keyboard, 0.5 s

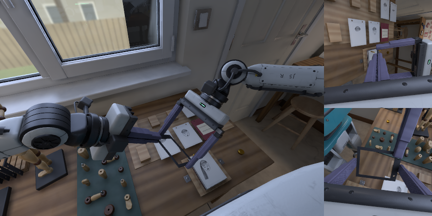R 40 376 213, -55 74 -39, -58 0 81, 123. L -20 353 231, 66 67 35, 54 -74 39, 2. Base. Camera 571, 0 70 71, 100 0 0

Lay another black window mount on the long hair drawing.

R> d5 f5 w2 l1 x4 L> a3 r3 s2 z28
